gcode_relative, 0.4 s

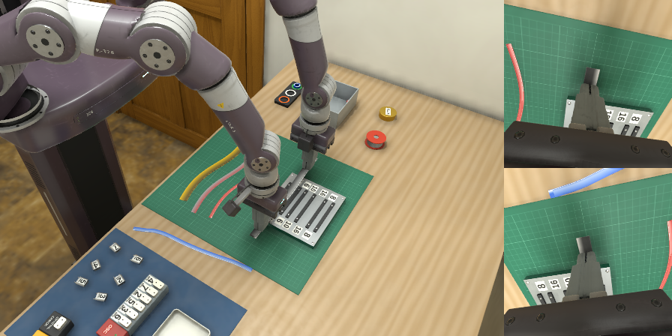R 475 20 42, 0 0 -100, -100 2 0, 1. L 478 246 40, 0 -1 -100, 100 -2 0, 1. Base. Camera 773 -493 842, -37 58 -72, 85 53 0

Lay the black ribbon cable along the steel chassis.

T1 G91 G1 X-0.1 Y-1.9 Z-9.7 A0.0 B0.0 C0.0 S0.0
T2 G91 G1 X1.0 Y1.9 Z-8.5 A0.0 B0.0 C0.0 S0.3
